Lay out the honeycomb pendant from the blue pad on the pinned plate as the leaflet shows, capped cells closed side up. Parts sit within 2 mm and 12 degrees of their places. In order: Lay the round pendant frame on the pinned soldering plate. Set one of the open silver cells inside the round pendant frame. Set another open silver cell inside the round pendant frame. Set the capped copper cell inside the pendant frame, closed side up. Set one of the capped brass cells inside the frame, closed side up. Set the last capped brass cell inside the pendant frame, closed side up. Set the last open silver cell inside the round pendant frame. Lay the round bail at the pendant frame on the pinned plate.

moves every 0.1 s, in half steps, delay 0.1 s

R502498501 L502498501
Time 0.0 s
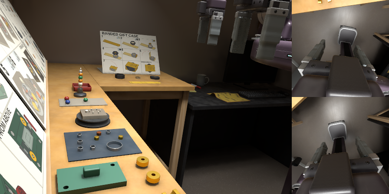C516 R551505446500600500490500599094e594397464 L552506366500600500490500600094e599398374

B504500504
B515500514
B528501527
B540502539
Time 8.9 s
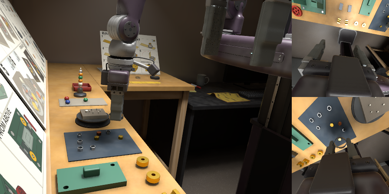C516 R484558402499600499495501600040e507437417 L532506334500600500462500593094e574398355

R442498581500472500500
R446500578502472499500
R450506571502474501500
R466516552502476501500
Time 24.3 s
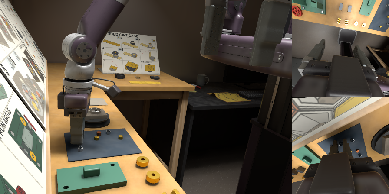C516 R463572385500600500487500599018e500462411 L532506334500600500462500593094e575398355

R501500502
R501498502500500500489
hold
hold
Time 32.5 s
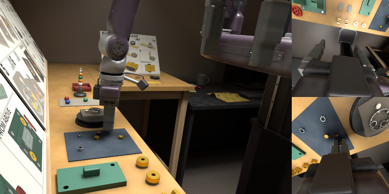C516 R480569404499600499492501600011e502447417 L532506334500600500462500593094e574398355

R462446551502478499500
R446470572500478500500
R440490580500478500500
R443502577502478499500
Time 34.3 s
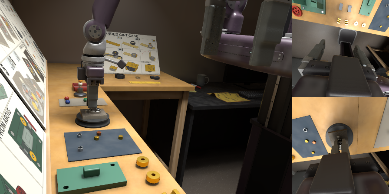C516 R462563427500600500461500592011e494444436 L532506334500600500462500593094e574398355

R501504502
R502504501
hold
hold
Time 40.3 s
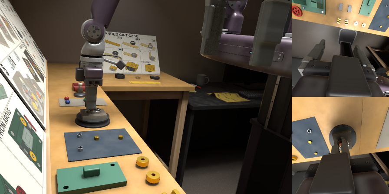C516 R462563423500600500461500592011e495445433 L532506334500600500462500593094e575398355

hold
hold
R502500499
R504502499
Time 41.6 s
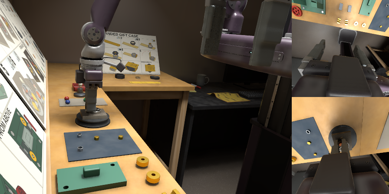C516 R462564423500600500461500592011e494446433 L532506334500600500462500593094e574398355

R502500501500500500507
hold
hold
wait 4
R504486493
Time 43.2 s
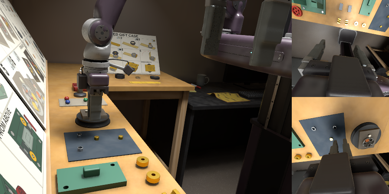C516 R470563399500600501457499590018e501446418 L532506334500600500462500593094e574398355

R509536479498496499500
R503526495
R502512501
hold
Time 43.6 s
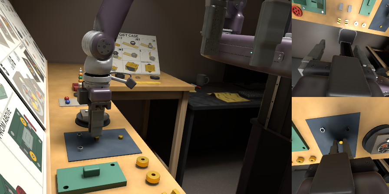C516 R472570392500600500454500589018e502453413 L532507334500600500462500593094e575398355

hold
hold
hold
hold
R501504502
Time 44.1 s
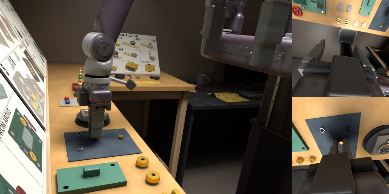C516 R473570392500600500454501589018e502453413 L532506334500600500462500593094e575398355

R501510502502502501500
R501508502
R501504502
R501502502
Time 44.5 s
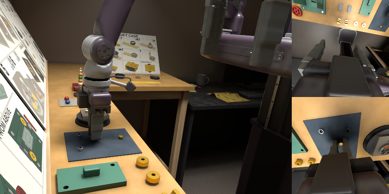C516 R472572393500600501455499589018e502455412 L532506334500600500462500593094e575398355

hold
hold
R502500501498500501489
hold
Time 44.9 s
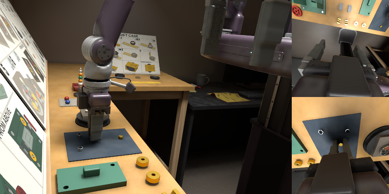C516 R472572393500600501455499589018e501455412 L532506334500600500462500593094e575398355

hold
hold
hold
hold
R500480500
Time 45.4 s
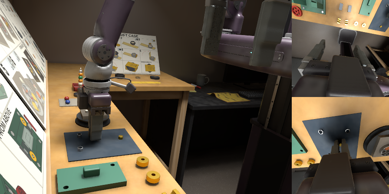C516 R472573393500600500455500589011e501455412 L532506334500600500462500593094e574398355

R501458504
R498440523500502500500
R494432547499504498500
R489450577501506498500
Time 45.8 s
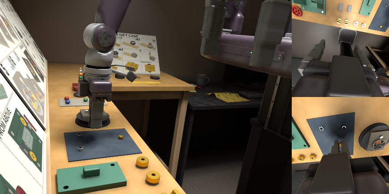C516 R472561397499600499457501590011e502444417 L532507334500600500462500593094e574398355

R485476601
R482494608502504499500
R483502602500506500500
R489514575
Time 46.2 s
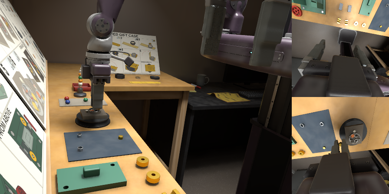C516 R468558417500600499460501591011e499440427 L532506334500600500462500593094e574398355

R496524547502504499500
R500520523
R500508506
hold
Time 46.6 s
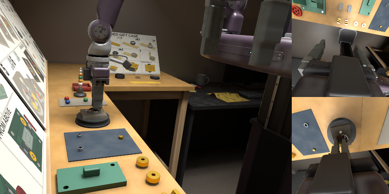C516 R467562425501600500462501592011e496443435 L532506334500600500462500593094e574398355

R502500499
hold
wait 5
R502500501
hold
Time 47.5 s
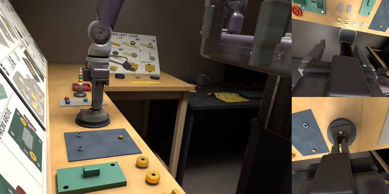C516 R467563425500600500462500592011e496443434 L532506334500600500462500593094e574398355

R502502501
R502504501
hold
hold
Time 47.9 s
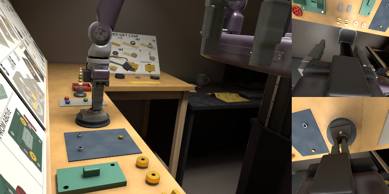C516 R467564426500600500462500592011e495444434 L532506334500600500462500593094e574398355

hold
R502500499
R502502499
R502502501
R502502501501500502510
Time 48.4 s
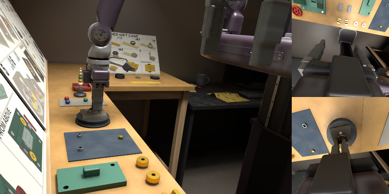C516 R467564425500600500462500592011e495444434 L532506334500600500462500593094e574398355

R502500501501500502507
hold
hold
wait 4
R507486494
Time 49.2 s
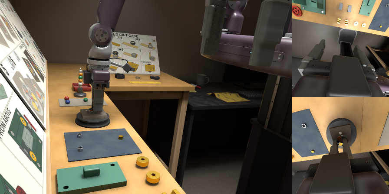C516 R467565426500600500462500592018e495444434 L532506334500600500462500593094e574398355

R514476484499502498500
R533480460499504498500
R550492437500506500500
R559498425500506500500
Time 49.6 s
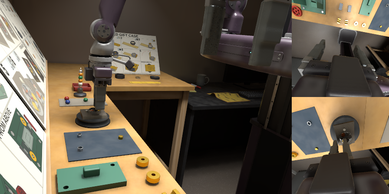C516 R470561421500600500463500593018e498441431 L532506334500600500462500593094e574398355

R564502419500506500500
R562512422500506500500
R555524432498506501500
R538534455498506501500
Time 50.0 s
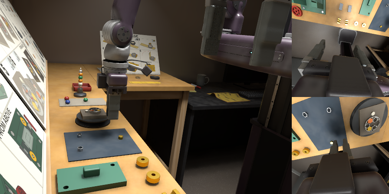C516 R483563404500600501467499595018e505441418 L532506334500600500462500593094e574398355

R518538481
R507526494498502499500
R502512499
hold
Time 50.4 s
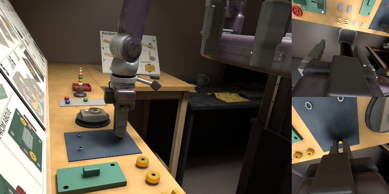C516 R488570397500600500471500596018e507447412 L532507334500600500462500593094e574398355

hold
hold
hold
hold
R501504502500498500500
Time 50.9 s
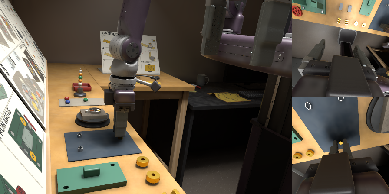C516 R488570397500600500471500596018e507448412 L532506334500600500462500593094e574398355

R500510500501496502500
R500508500
R502506501
hold
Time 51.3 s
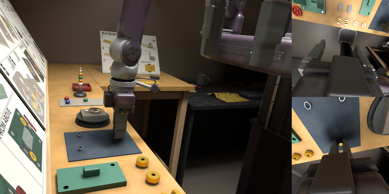C516 R488572397499600500469500595018e506450411 L532506334500600500462500593094e574398355

R502500501
R501500502500500500490
hold
R502498501
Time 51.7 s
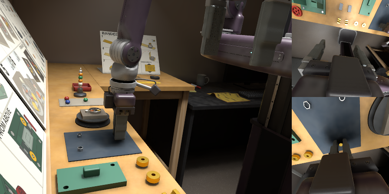C516 R488573397499600500469500595011e506450411 L532506334500600500462500593094e574398355

hold
R502498501500500500497
R501498502500500500504
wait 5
R502482501
R501464502
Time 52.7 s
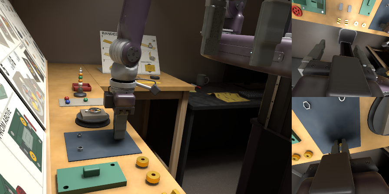C516 R488573397499600500469500595011e506450411 L532506334500600500462500593094e574398355

R491444513500498500500
R478432528499496498500
R460448552499496498500
R444472570502496499500
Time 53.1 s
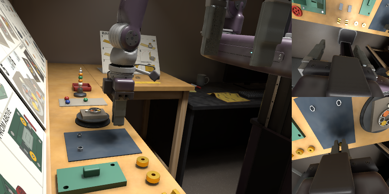C516 R486561400499600499467500595011e507440416 L532507334500600500462500593094e574398355

R436488579502496499500
R434496581502496499500
R436500579501496502500
R441504575501494502500
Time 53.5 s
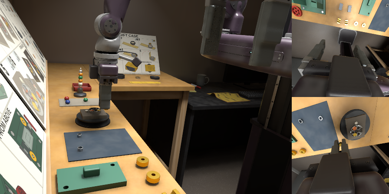C516 R473558416501600500465501594011e500438428 L532506334500600500462500593094e574398355

R459516556
R475524531
R489518513501498502500
R499510504
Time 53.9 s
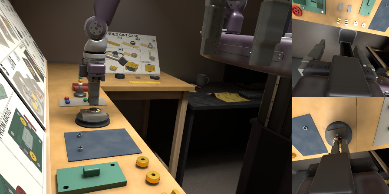C516 R463561428500600500462501593011e495443437 L532506334500600500462500593094e575398355

hold
hold
hold
hold
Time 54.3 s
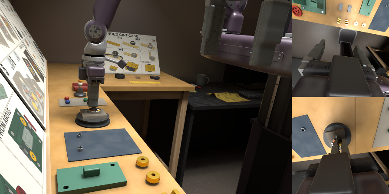C516 R463563429500600500461500592011e494444437 L532506334500600500462500593094e575398355

hold
R502500499
R502502499
R502502499
R502502499
hold
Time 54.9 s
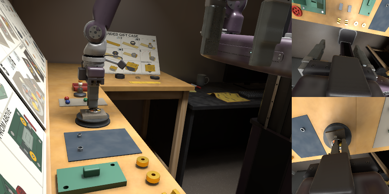C516 R462563429500600500461500592011e494445437 L532506334500600500462500593094e574398355

hold
hold
R502502501
R502504501
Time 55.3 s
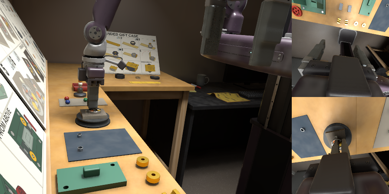C516 R462564428500600500461500592011e494445437 L532506334500600500462500593094e574398355

R501504502
R501500502500500500510
R502498501500500500507
hold
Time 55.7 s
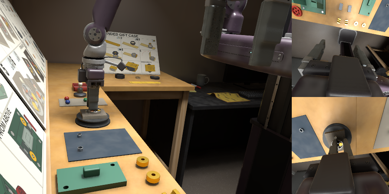C516 R462564429500600500461500592021e494446437 L532506334500600500462500593094e574398355

hold
hold
hold
hold
hold
